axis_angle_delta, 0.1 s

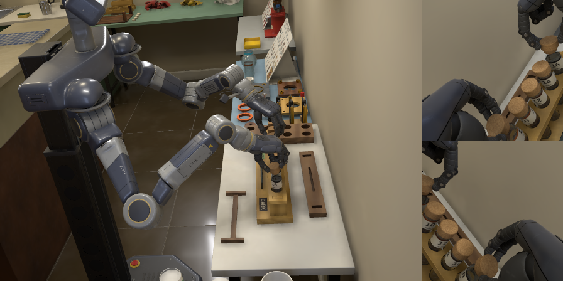R 583 -174 179, 21 8 -97, 90 38 22, 25, tips 15 24 124, 24 65 125, 6 64 125, -10 41 57, -22 41 52. L 584 14 179, 17 -11 -98, -83 52 -20, 26, tips 15 -25 125, 24 -66 126, 6 -66 126, -10 -41 56, -22 -41 51. Base. Camera 553 -1297 929, -11 86 -50, 99 7 -11

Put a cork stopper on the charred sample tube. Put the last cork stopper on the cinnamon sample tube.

right position: 0.0 0.0 -0.9; rotation: 0.82 -0.09 0.57 0.4; gripper: 1.1; thumb: 0.1 1.8 -0.5; index: -0.1 -0.8 -0.2; middle: 0.0 -0.9 -0.3; ring: 0.0 0.1 -0.1; little: 0.0 0.0 0.0
left position: 0.1 0.1 -1.0; rotation: -0.37 -0.80 0.48 1.0; gripper: 1.1; thumb: 0.1 -1.7 -0.4; index: -0.1 0.8 -0.2; middle: 0.0 0.9 -0.3; ring: 0.0 -0.1 -0.1; little: 0.0 -0.1 -0.1
base: 0.0 0.0 0.0
